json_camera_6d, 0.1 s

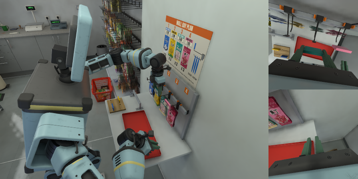R 120 303 772, 73 38 56, 30 56 -77, 14. L 148 5 917, 8 79 61, 30 57 -77, 59. Base. Camera 1674, 0 -80 -59
{"right": {"position": [0.120, 0.303, 0.772], "rotation": [0.611, -0.734, -0.297, 0.298, 0.561, -0.772], "gripper": 0.014}, "left": {"position": [0.148, 0.005, 0.917], "rotation": [0.951, -0.241, 0.192, 0.298, 0.565, -0.769], "gripper": 0.059}, "base": [0.000, 0.000, 0.000]}

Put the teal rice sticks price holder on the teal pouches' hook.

{"right": {"position": [0.120, 0.303, 0.772], "rotation": [0.611, -0.734, -0.297, 0.298, 0.561, -0.772], "gripper": 0.014}, "left": {"position": [0.150, 0.005, 0.918], "rotation": [0.951, -0.245, 0.188, 0.298, 0.568, -0.767], "gripper": 0.050}, "base": [0.000, 0.000, 0.000]}
